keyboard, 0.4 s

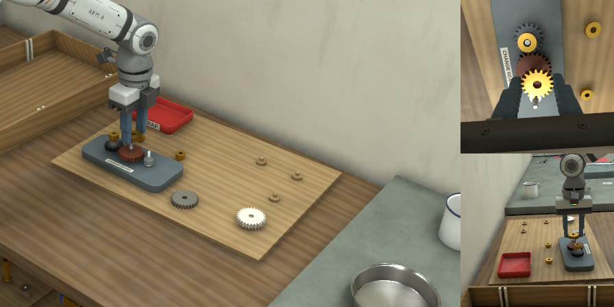R -129 853 1375, 0 100 0, 54 0 84, 38. Base. Camera 948, 5 54 84, 100 -9 0

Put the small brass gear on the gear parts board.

> d41 f4 w54 x10
